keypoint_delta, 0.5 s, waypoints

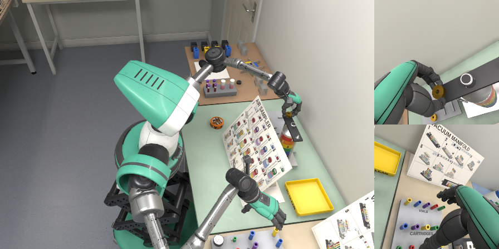R 266 940 482, 0 100 0, 97 0 -25, 96, tips 15 -12 123, 21 106 124, 4 106 125, -13 107 122, -28 104 102. L 484 966 1001, -1 100 0, -98 -1 -22, 22, tips 15 -29 124, 24 -66 126, 6 -66 125, -10 -40 58, -21 -40 53. Base. Camera 1188, 1 72 69, 100 -2 0

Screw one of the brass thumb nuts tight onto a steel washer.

R500501499 L499501501524500530478499470t502484495i499509498m500509497r500499498l500499498 B500500500
